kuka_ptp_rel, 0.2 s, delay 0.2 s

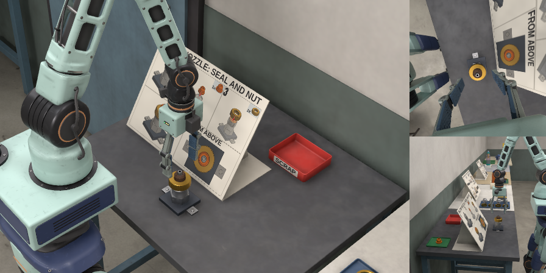R joints -6 22 -16 140 19 20 58, 333 -44 945, 0 1 -100, 100 8 0, 80. Torso joints 448. Base. Camera -503 -1013 2111, 52 55 -65, 74 -67 3

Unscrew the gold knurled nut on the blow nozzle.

PTP_REL {A1 2.33, A2 3.08, A3 2.81, A4 -0.30, A5 1.70, A6 -3.11, A7 -1.54}
